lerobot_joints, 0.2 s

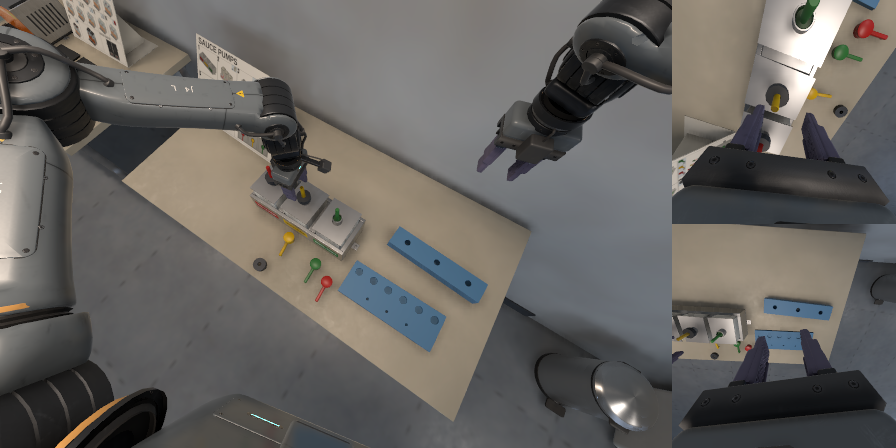R joints 126 20 -126 81 -73 36 -33, 570 -181 459, 1 0 -100, -2 -100 0, 46. L joints 104 35 -125 95 -62 9 -127, 513 236 244, 1 0 -100, -99 10 -1, 54. Torso joints 509. Base. Head 19 69. Camera 213 18 866, 35 12 -93, 32 -95 0
{"right_j1.pos": 125.5, "right_j2.pos": 19.9, "right_j3.pos": -125.9, "right_j4.pos": 80.7, "right_j5.pos": -73.4, "right_j6.pos": 36.0, "right_j7.pos": -33.5, "right_grip.pos": 48, "left_j1.pos": 104.3, "left_j2.pos": 34.8, "left_j3.pos": -125.4, "left_j4.pos": 95.4, "left_j5.pos": -61.7, "left_j6.pos": 8.9, "left_j7.pos": -126.7, "left_grip.pos": 57, "t1.pos": 508.7, "forward.pos": 0.0, "left.pos": 0.0, "turn_left.pos": 0.0, "pan.pos": 18.9, "tilt.pos": 68.6}

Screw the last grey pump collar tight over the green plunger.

{"right_j1.pos": 125.5, "right_j2.pos": 19.9, "right_j3.pos": -125.9, "right_j4.pos": 80.8, "right_j5.pos": -73.5, "right_j6.pos": 36.0, "right_j7.pos": -33.5, "right_grip.pos": 48, "left_j1.pos": 105.8, "left_j2.pos": 42.0, "left_j3.pos": -124.1, "left_j4.pos": 105.2, "left_j5.pos": -64.4, "left_j6.pos": 5.5, "left_j7.pos": -115.1, "left_grip.pos": 70, "t1.pos": 508.6, "forward.pos": 0.0, "left.pos": -0.1, "turn_left.pos": 0.0, "pan.pos": 18.9, "tilt.pos": 68.5}
